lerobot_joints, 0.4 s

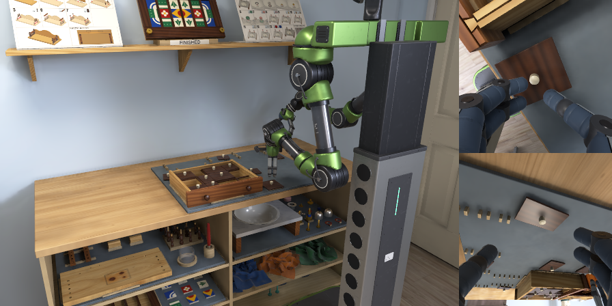R joints 1 39 64 40 -75 165, 709 -102 135, -20 46 -87, -92 -40 0, 83, tips 0 -51 146, 12 49 147, -12 50 146. L joints 5 -25 139 24 -82 144, 342 201 81, 0 1 -100, 83 -56 -1, 17, tips 0 17 145, 12 -17 147, -12 -17 147. Torso joints 676. Base. Camera -987 1109 723, 84 -43 -32, -46 -89 -1
{"right_j1.pos": 1.1, "right_j2.pos": 38.8, "right_j3.pos": 64.2, "right_j4.pos": 39.9, "right_j5.pos": -74.6, "right_j6.pos": 165.4, "right_grip.pos": 66, "right_thumb_x.pos": 0.0, "right_thumb_y.pos": -51.0, "right_thumb_z.pos": 145.6, "right_index_x.pos": 11.5, "right_index_y.pos": 49.3, "right_index_z.pos": 147.0, "right_middle_x.pos": -11.5, "right_middle_y.pos": 49.7, "right_middle_z.pos": 146.4, "left_j1.pos": 5.1, "left_j2.pos": -25.2, "left_j3.pos": 138.9, "left_j4.pos": 23.9, "left_j5.pos": -81.5, "left_j6.pos": 144.3, "left_grip.pos": 13, "left_thumb_x.pos": 0.0, "left_thumb_y.pos": 17.4, "left_thumb_z.pos": 145.0, "left_index_x.pos": 11.5, "left_index_y.pos": -16.8, "left_index_z.pos": 146.8, "left_middle_x.pos": -11.5, "left_middle_y.pos": -16.6, "left_middle_z.pos": 146.9, "t1.pos": 675.7, "forward.pos": 0.0, "left.pos": 0.0, "turn_left.pos": 0.0}

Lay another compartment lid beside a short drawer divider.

{"right_j1.pos": 1.1, "right_j2.pos": 38.8, "right_j3.pos": 64.1, "right_j4.pos": 39.9, "right_j5.pos": -74.6, "right_j6.pos": 165.4, "right_grip.pos": 67, "right_thumb_x.pos": 0.0, "right_thumb_y.pos": -51.3, "right_thumb_z.pos": 145.6, "right_index_x.pos": 11.5, "right_index_y.pos": 49.7, "right_index_z.pos": 147.0, "right_middle_x.pos": -11.5, "right_middle_y.pos": 50.4, "right_middle_z.pos": 147.1, "left_j1.pos": 5.9, "left_j2.pos": -26.8, "left_j3.pos": 133.4, "left_j4.pos": 25.0, "left_j5.pos": -74.8, "left_j6.pos": 140.9, "left_grip.pos": 7, "left_thumb_x.pos": 0.0, "left_thumb_y.pos": 13.4, "left_thumb_z.pos": 146.0, "left_index_x.pos": 11.5, "left_index_y.pos": -11.8, "left_index_z.pos": 146.8, "left_middle_x.pos": -11.5, "left_middle_y.pos": -10.6, "left_middle_z.pos": 146.9, "t1.pos": 675.7, "forward.pos": -0.2, "left.pos": 0.1, "turn_left.pos": 0.0}
